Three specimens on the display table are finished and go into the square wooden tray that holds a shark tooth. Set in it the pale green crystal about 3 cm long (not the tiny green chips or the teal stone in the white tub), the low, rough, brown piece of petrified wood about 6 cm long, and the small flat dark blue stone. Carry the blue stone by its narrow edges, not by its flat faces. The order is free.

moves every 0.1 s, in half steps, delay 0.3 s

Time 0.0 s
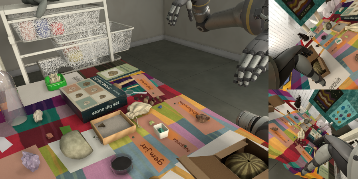C528 R544548484500600500413500450081t513490603i518589604m503590605r489590602l476588586e586564541 L566564375500600500587500550081t513510603i518411604m503410605r489410602l476412586e620523314

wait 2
R498504498
R495508495
R491514495498500498500e499508496
R489518491497498496500e495516493
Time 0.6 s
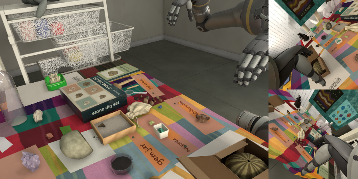C528 R544548484500600500413500450081t513490603i518589604m503590605r489590602l476588586e586564541 L566564375500600500587500550081t513510603i518411604m503410605r489410602l476412586e620523314

R488524486e493520491
R484530484498498498500e493522489
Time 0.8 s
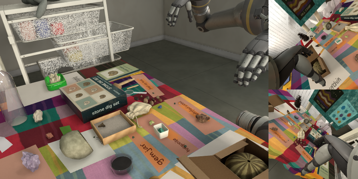C528 R544549483500600500413500450081t513490603i518589604m503590605r489590602l476588586e587564541 L566564375500600500587500550081t513510603i518411604m503410605r489410602l476412586e620523314

R483534480497496496500e494524487
R481538475497494494500e490526485
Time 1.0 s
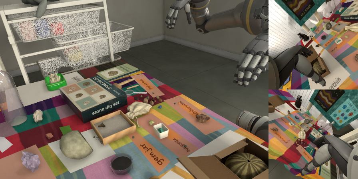C528 R542551482502600499414501450081t513490603i518589604m503590605r489590602l476588586e586565541 L566564375500600500587500550081t513510603i518411604m503410605r489410602l476412586e620523314

R480544469497494496500e490530483
R479548461497494496500e487532478
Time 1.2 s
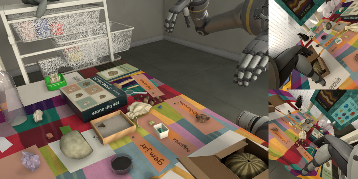C528 R541554480503600498414502449081t513490603i518589604m503590605r489590602l476588586e585568540 L566564375500600500587500550081t513510603i518411604m503410605r489410602l476412586e620523314

R482550455497492496500e483534476
R484550450497490496500e481534473
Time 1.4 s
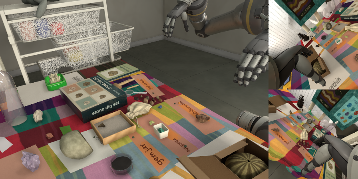C528 R539559477506600497415503447081t513490603i518589604m503590605r489590602l476588586e584570538 L566563375500600500587500550081t513510603i518411604m503410605r489410602l476412586e620523314

R487554444497488496500e482534469
R490552436498486498500e480534467
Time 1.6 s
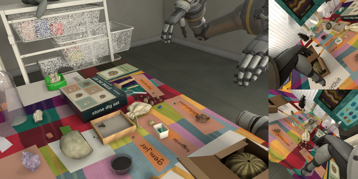C528 R536564472508600496417504445081t513490603i518589604m503590605r489590602l476588586e583574536 L566564375500600500587500550081t513510603i518411604m503410605r489410602l476412586e620523314

R495552431498484500500e479534463
R497550427498482500500e477532461
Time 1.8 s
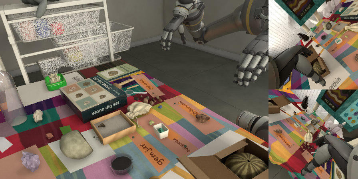C528 R535570467510599495419505441081t513490603i518589604m503590605r489590602l476588586e581577533 L566564375500600500587500550081t513510603i518411604m503410605r489410602l476412586e620523314

R502548424498482500500e477530461
R508546420498482502500e475528458
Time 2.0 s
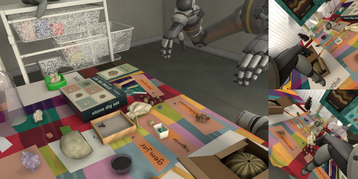C528 R534576460511599495423505437081t513490603i518589604m503590605r489590602l476588586e578581529 L566563375500600500587500550081t513510603i518411604m503410605r489410602l476412586e620523314

R515542419500480502500e475526458
R517538419500478502500
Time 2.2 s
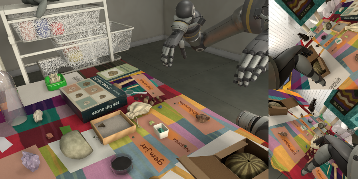C528 R534581451511599496427505432081t513490603i518589604m503590605r489590602l476588586e576584525 L566564375500600500587500550081t513510603i518411604m503410605r489410602l476412586e620523314

R520534422499478504500
R524532426499478506500
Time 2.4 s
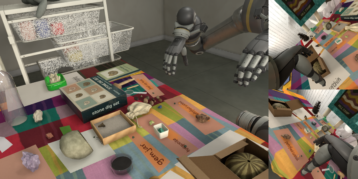C528 R535586443511599496432505427081t513490603i518589604m503590605r489590602l476588586e573587521 L566564375500600500587500550081t513510603i518411604m503410605r489410602l476412586e620523314

R525528431499480506500e479512463
R526524437501480506500e478506467
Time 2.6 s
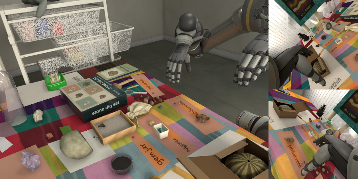C528 R536589436511599497437504422081t513490603i518589604m503590605r489590602l476588586e570589516 L566564375500600500587500550081t513510603i518411604m503410605r489410602l476412586e620523314

R528520443501482506500e482504469
R527518449499484506500e484504472
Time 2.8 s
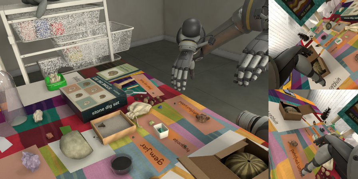C528 R539593426508600498445503416081t513490603i518589604m503590605r489590602l476588586e568592511 L566564375500600500587500550081t513510603i518411604m503410605r489410602l476412586e620523314

R526516457499484506500e487504476
R521514464499486506500e489504478
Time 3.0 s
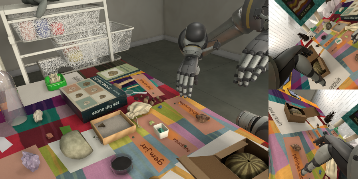C528 R542596419506600499452502413081t513490603i518589604m503590605r489590602l476588586e565592507 L566564375500600500587500550081t513510603i518411604m503410605r489410602l476412586e620523314

R518508472501490504500e490500483
R515506480501492504500e492500487
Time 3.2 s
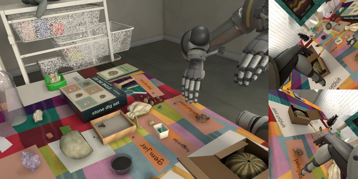C528 R545598414504600499457501410081t513490603i518589604m503590605r489590602l476588586e563592504 L566564375500600500587500550081t513510603i518411604m503410605r489410602l476412586e620523314

R510504485500494502500e495500491
R505504493
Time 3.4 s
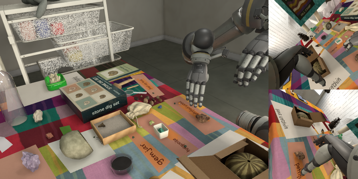C528 R547599411502600500461500408081t513490603i518589604m503590605r489590602l476588586e562593501 L566564375500600500587500550081t513510603i518411604m503410605r489410602l476412586e620523314

hold
hold
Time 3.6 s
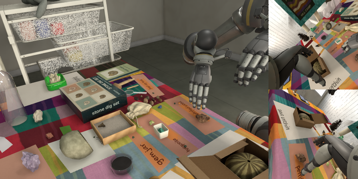C528 R549600409500600500464500407081t513490603i518589604m503590605r489590602l476588586e561593500 L566564375500600500587500550081t513510603i518411604m503410605r489410602l476412586e620523314

R500514502t500502501i500498501m500497500r500497500l500498501
R500528502500500502500t500506501i500494501m500494500r500494500l500496502
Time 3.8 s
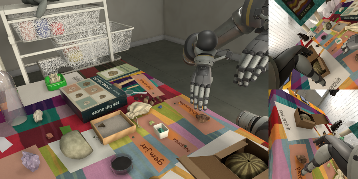C528 R549600408500600500464500407081t513490603i518589604m503590605r489590602l476588586e561593499 L566564375500600500587500550081t513510603i518411604m503410605r489410602l476412586e620523314

R502538502t500509501i500491501m500491500r500491500l500493503
R502542502t500511500i500490500m500489500r500490500l500493503
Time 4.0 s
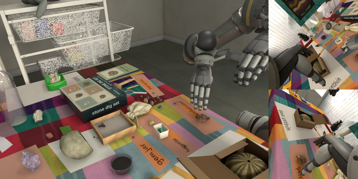C528 R549600408500600500464500407081t513490603i518589604m503590605r489590602l476588586e561593499 L566564375500600500587500550081t513510603i518411604m503410605r489410602l476412586e620523314

R502548502t500511500i500490500m500489500r500489500
R500548502t500503500i500499500m500499500r500494500l501495502
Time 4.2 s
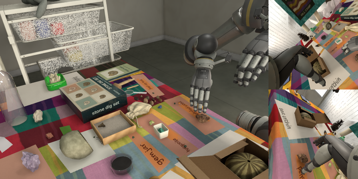C528 R549604408500600500464500407079t513493604i518585605m503586605r490586602l476585587e562594500 L566564375500600500587500550081t513510603i518411604m503410605r489410602l476412586e620523314

R500540500t500510500i500495500m500497500r500494500l501494502
R500532500t500502500i500499500r500499500l500494502
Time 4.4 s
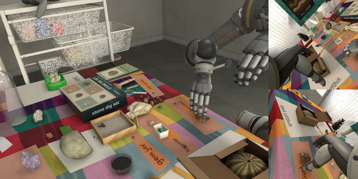C528 R549609408500600500464500407065t513500604i518578605m503579605r490579602l476580589e564595502 L566564375500600500587500550081t513510603i518411604m503410605r489410602l476412586e620523314

R500522500t500504500i500496500m500495500r500497500l500496501
R500514500t500501500i500499500m500499500
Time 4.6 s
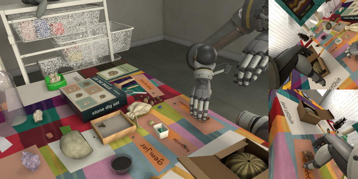C528 R549614409500600500464500407060t513503604i518576606m503577605r490575602l477578590e567596503 L566564375500600500587500550081t513510603i518411604m503410605r489410602l476412586e620523314

R500508500t500514499i500493500m500497500
Rt500501500i500499500m500499500
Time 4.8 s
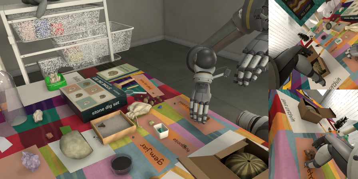C528 R549617409500600500464500407054t513508604i518574605m503575605r490573602l477574592e568597504 L566564375500600500587500550081t513510603i518411604m503410605r489410602l476412586e620523314

Rt500502500i500498500m500498500
Rt500493500i500501500m500498500
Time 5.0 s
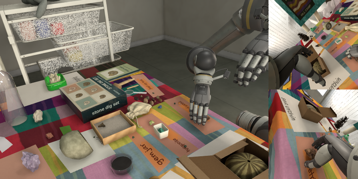C528 R549618408499600500464500407052t513508605i518573605m503573605r490572602l477573592e569597505 L566564375500600500587500550081t513510603i518411604m503410605r489410602l476412586e620523314

Rt500501500i500498500r500498500l500498500
Rt500504500i500495500m500495500r500495500l500495500
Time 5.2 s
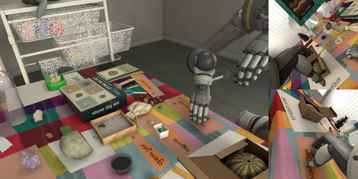C528 R549618408499600500464500407045t513514604i518570606m503572605r490571602l477573592e569597505 L566564375500600500587500550081t513510603i518411604m503410605r489410602l476412586e620523314

Rt500505500m500495500l500495500
Rt500504500i500495500m500495500r500495500l500495500
Rt500504500i500495500m500495500r500495500l500495500
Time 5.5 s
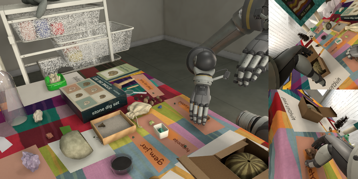C528 R549618409499600500464500407047t513510604i518570605m503571605r490571602l477572592e569597505 L566564375500600500587500550081t513510603i518411604m503410605r489410602l476412586e620523314

Ri500495500m500495500r500495500l500495500
Rt500503500i500494500m500495500r500495500l500495500
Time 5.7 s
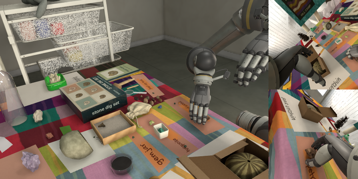C528 R549618409499600500464500407040t513514604i518566606m503568605r490568602l477568592e569597505 L566564375500600500587500550081t513510603i518411604m503410605r489410602l476412586e620523314

Rt500504500i500494500m500495500r500495500l500495500
Rt500504500i500494500m500495500r500495500l500495500
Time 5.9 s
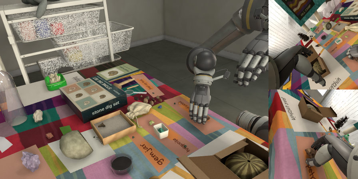C528 R549618409499600500464500407036t513516604i518564606m503565605r490565602l477565592e569597505 L566564375500600500587500550081t513510603i518411604m503410605r489410602l476412586e620523314

Rt500504500m500495500r500495500l500495500
Rt500499500i500500499m500495500r500495500l500495500
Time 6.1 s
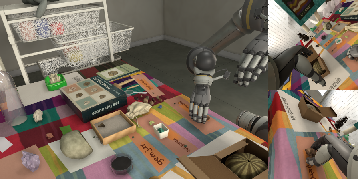C528 R549618409499600500464500407031t513518604i518561606m504562605r490562602l477562592e569597505 L566564375500600500587500550081t513510603i518411604m503410605r489410602l476412586e620523314

Rm500495500r500495500l500495500
Rt500503499i500496499m500500499r500494500l500495500
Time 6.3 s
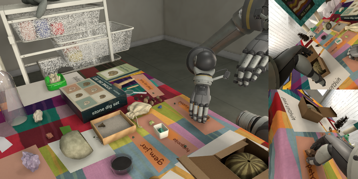C528 R549618409499600500464500407027t513519605i518558606m504559605r490559602l477559592e569597505 L566564375500600500587500550081t513510603i518411604m503410605r489410602l476412586e620523314

Rt500510498i500494499m500500499
R500498500t500512498
